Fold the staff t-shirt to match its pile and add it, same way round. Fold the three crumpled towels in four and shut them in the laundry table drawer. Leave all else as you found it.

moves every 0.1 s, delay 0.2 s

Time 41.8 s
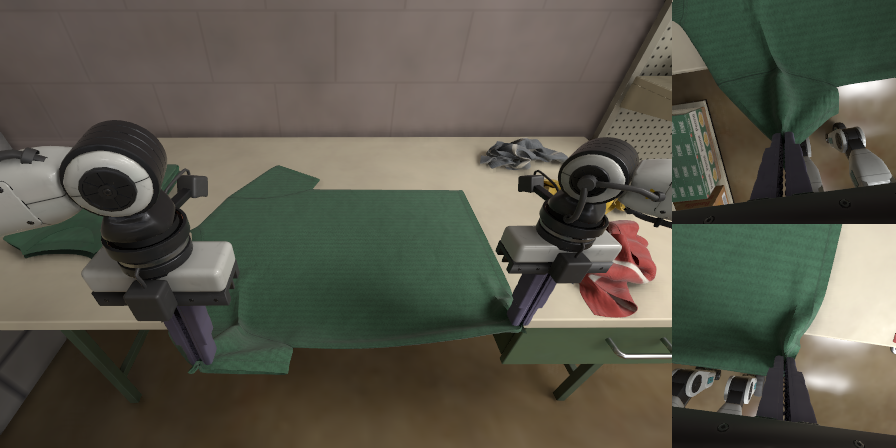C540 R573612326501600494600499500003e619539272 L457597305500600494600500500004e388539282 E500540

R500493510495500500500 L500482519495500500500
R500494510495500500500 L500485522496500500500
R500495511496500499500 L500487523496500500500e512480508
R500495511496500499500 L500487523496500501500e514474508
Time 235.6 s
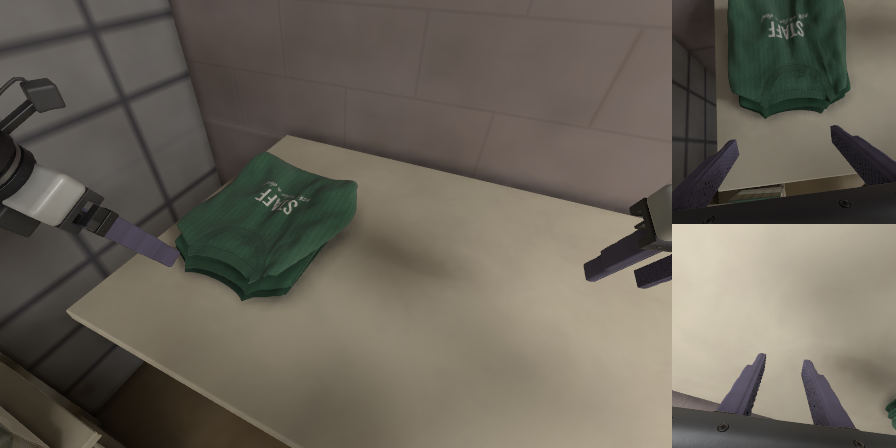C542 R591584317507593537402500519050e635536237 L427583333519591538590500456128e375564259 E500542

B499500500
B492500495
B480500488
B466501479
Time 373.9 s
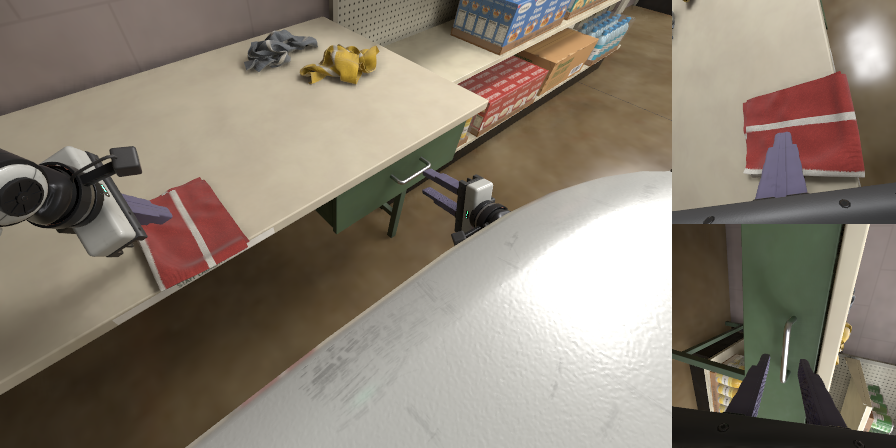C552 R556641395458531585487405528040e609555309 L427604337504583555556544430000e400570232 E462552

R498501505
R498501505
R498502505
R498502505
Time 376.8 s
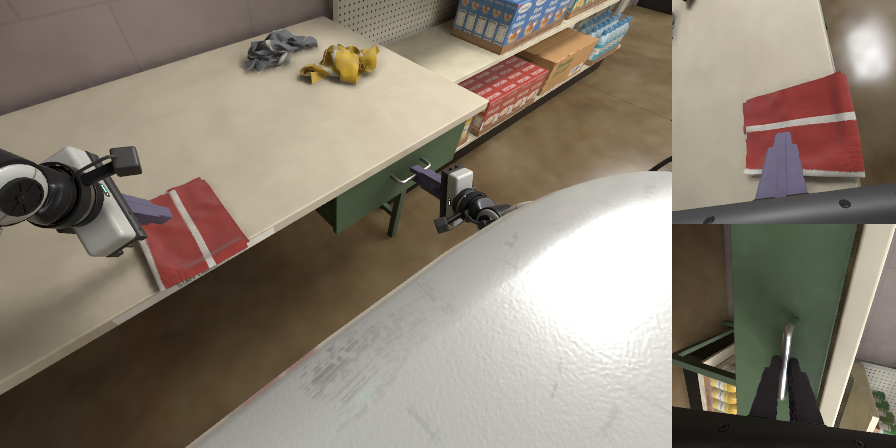C552 R550645406458531585485405527011e604565310 L427604337504583555556544430000e400570232 E462552

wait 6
R501499499
R504499495
R507499491
R510499487
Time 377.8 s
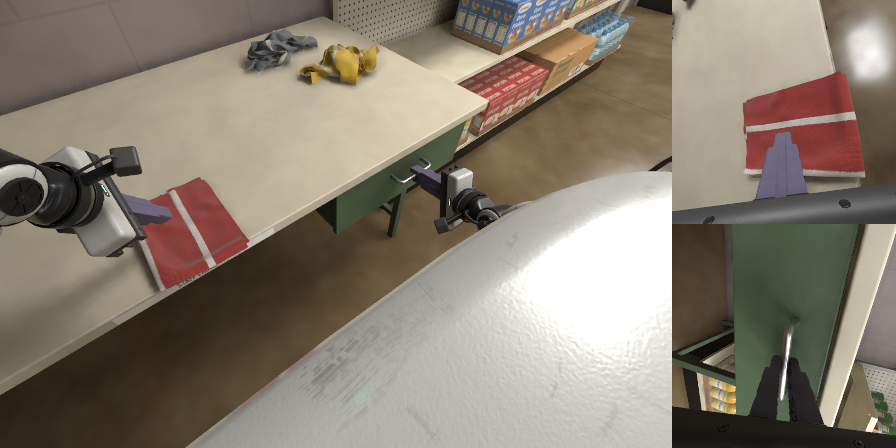C552 R551645406458531585484405526011e604564309 L427604337504583555556544430000e400570232 E462552

R513499483
R514499482 L501498499
R514499483
R513499484 L500499499
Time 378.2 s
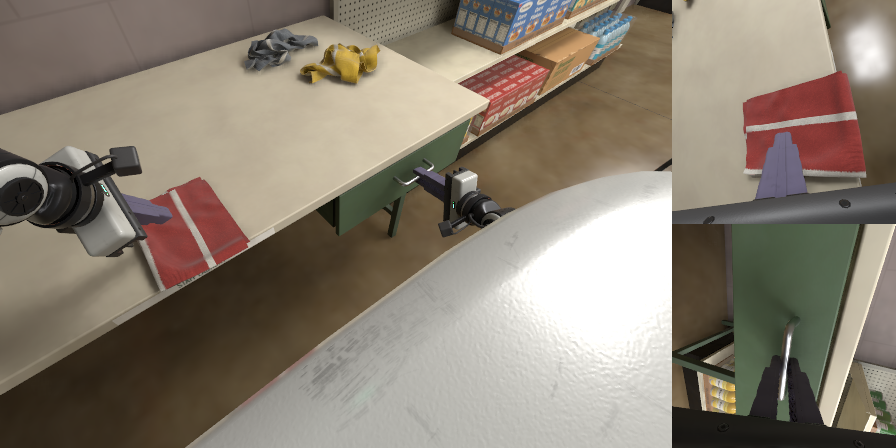C552 R553645403458530585485405526011e606562308 L428605337504583555556544430000e401570232 E462552

R513499484
R513499483
R513499483 L500499498
R513499483
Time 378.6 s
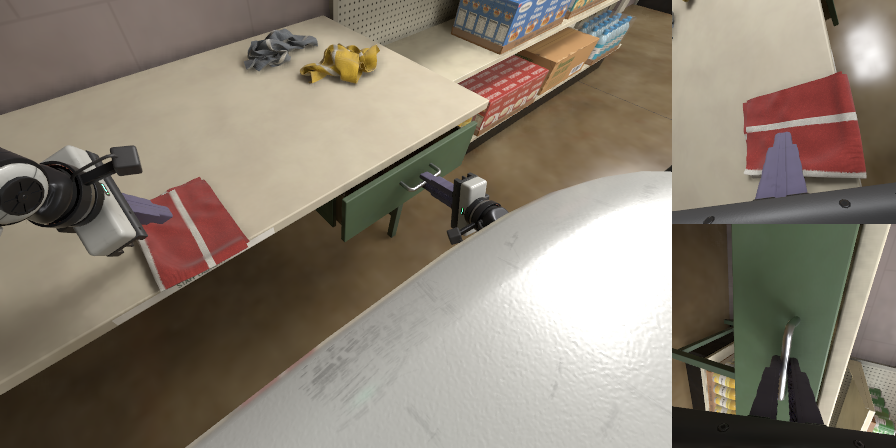C552 R557645398458530585485405526011e607560308 L428604337504583555556544430000e401570232 E462552

R514499483
R514499483
R512499484
R509499488
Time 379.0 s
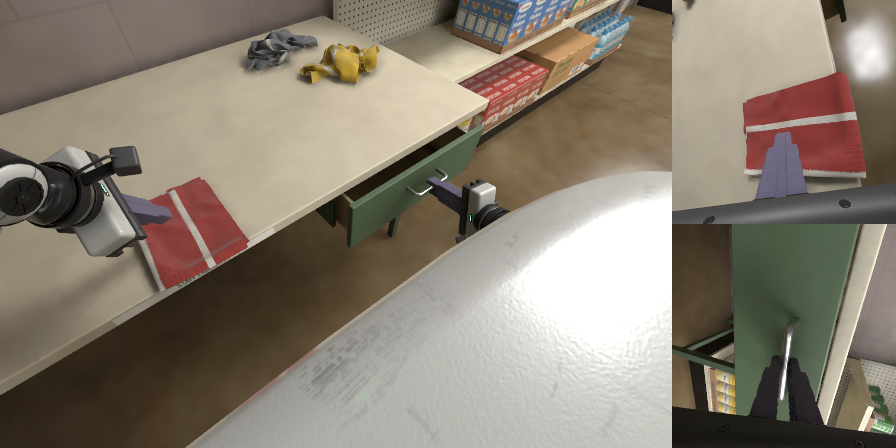C552 R560645394458530585485405526011e609557307 L427605337504583555556544430000e401570232 E462552

hold
hold
R507499491
R513499484
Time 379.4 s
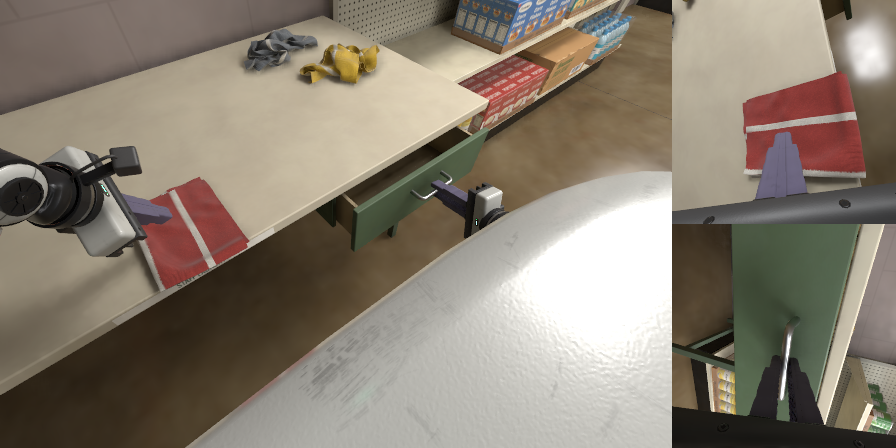C552 R561645392458530585485405526011e609557307 L427605337504583555556544430000e400570232 E462552

R518499477498501501500
R520499474
R520499475499501501500
R519499475499501501500
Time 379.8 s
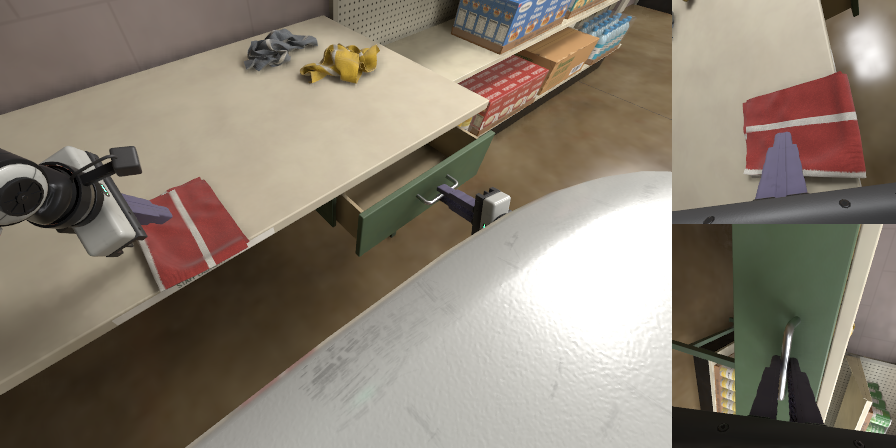C552 R566645387458530585484405526011e610554307 L427605337504583555556544430000e400570232 E462552

R519499475
R520499474499500501500
R520499474
R520499474499501501500
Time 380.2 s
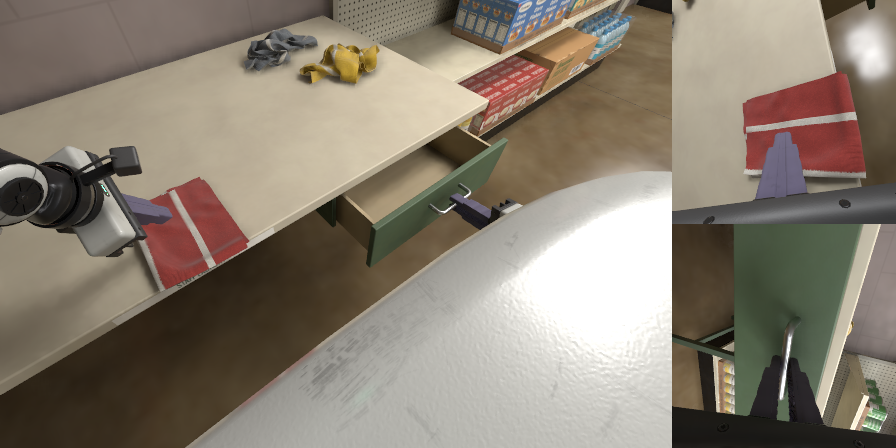C552 R572645379457530585483405525011e612551306 L427605337504583555556544430000e400570232 E462552

R520499474
R520499474498501501500
R519499474
R519499474499501500500
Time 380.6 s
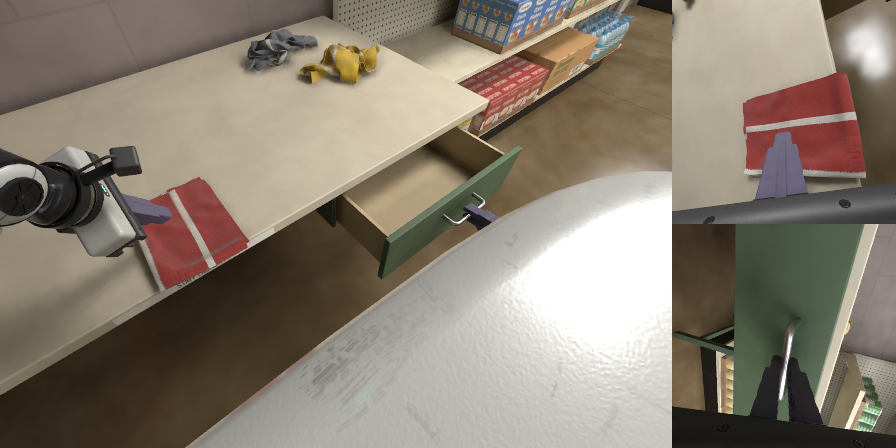C552 R578645371457529585482405524010e613550305 L427605337504583555556544430000e400570232 E462552

R518499476
R513499482
hold
hold
